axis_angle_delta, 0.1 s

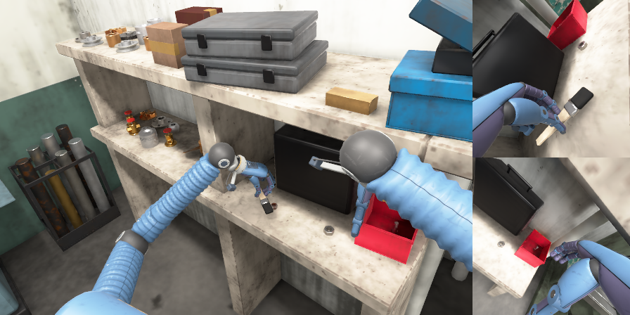R 631 -42 296, 0 0 -100, 100 0 0, 116, tips 15 -27 139, 23 111 142, 6 111 142, -11 111 137. L 738 397 56, 17 6 -98, -82 57 -10, 15, tips 14 -27 145, 23 -58 142, 6 -56 142, -9 -34 59. Camera 98 -236 816, 54 63 -55, 71 -70 -10

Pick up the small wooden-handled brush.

right position: 0.0 0.0 -0.1; rotation: 0.76 -0.29 0.58 0.1
left position: 0.9 -4.7 2.2; rotation: 0.36 -0.84 -0.40 8.8; gripper: 0.1; thumb: 0.2 -2.1 -0.2; index: -0.2 1.1 -0.4; middle: -0.1 1.1 -0.5; ring: 0.0 -0.2 -0.2
